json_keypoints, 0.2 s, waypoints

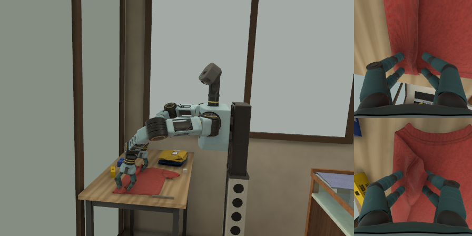R 509 -115 836, 20 -10 -98, -97 -13 -18, 36, tips 19 -26 131, 19 26 131, -19 26 131, -19 -26 131. L 516 173 830, 17 1 -99, -98 -3 -17, 34, tips 19 25 131, 19 -25 131, -19 -26 132, -19 26 131. Base. Camera 110 1561 1450, 9 -98 -16, -99 -10 4
{"right": {"points": [485.2, -103.3, 953.0, 535.8, -111.1, 841.0, 481.4, -118.4, 830.8], "thumb": [18.5, -26.4, 130.8], "index": [18.6, 25.6, 131.1], "middle": [-18.6, 26.1, 131.0], "ring": [-18.6, -25.9, 130.8]}, "left": {"points": [495.3, 172.4, 948.3, 489.1, 172.2, 825.5, 542.3, 173.9, 834.7], "thumb": [18.5, 25.0, 131.3], "index": [18.6, -25.2, 130.9], "middle": [-18.6, -26.4, 131.5], "ring": [-18.6, 26.2, 131.3]}, "base": [0.0, 0.0, 0.000]}

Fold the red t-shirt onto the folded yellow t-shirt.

{"right": {"points": [484.7, -105.0, 955.3, 531.1, -111.0, 841.4, 477.4, -117.5, 833.0], "thumb": [18.4, -25.6, 131.2], "index": [18.6, 24.8, 131.1], "middle": [-18.6, 25.1, 131.4], "ring": [-18.6, -25.1, 131.2]}, "left": {"points": [495.4, 172.4, 949.1, 485.8, 171.6, 826.5, 539.4, 173.3, 834.2], "thumb": [18.5, 24.9, 131.3], "index": [18.6, -25.4, 130.8], "middle": [-18.6, -25.9, 131.7], "ring": [-18.6, 25.6, 131.7]}}
